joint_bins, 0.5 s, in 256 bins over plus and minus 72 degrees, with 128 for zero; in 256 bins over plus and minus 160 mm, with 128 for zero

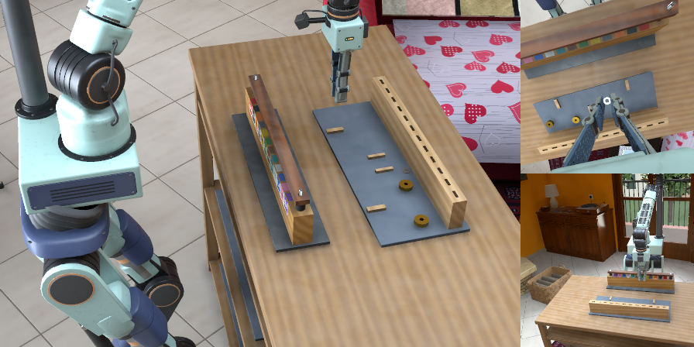R joints -32 35 -33 95 21 56 -8, 544 76 174, 1 0 -100, 0 100 0, 15. Torso joints 386. Base. Camera 57 -1341 1169, 17 76 -63, 97 -23 -1

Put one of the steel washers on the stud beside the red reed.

100 116 125 148 125 119 151 21 129 128 128 128
